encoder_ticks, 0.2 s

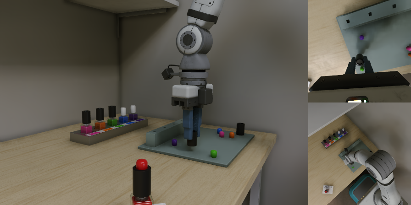R joints 2 35 125 0 20 10, 479 -15 56, 0 0 -100, -21 -98 0, 23. Torso joints 520. Camera 239 583 225, 50 -85 -14, -86 -51 1
2070,2447,3475,2044,2271,2166,23,520

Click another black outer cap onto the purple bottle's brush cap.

2088,2436,3435,2045,2323,2148,0,520
